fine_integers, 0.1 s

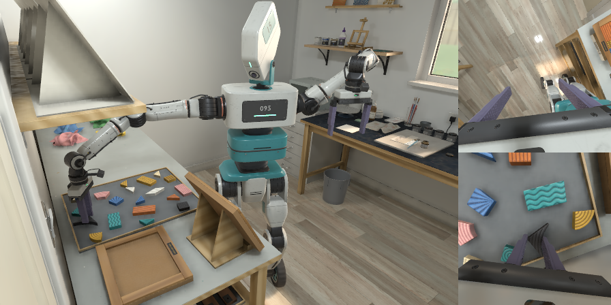R 232 -773 31, 1 0 -100, 99 -15 0, 39. L 339 281 382, 0 0 -100, 0 -100 0, 128. Base. Camera 1385 -404 804, -89 18 -41, 19 98 1
23208,-77331,3103,23853,20442,108,3853,33925,28066,38212,-31415,-2,2,12800,0,0,0

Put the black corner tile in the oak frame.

23272,-77256,5103,23811,20493,112,2734,33925,28066,38212,-31415,-2,1,12800,-17,-1,0
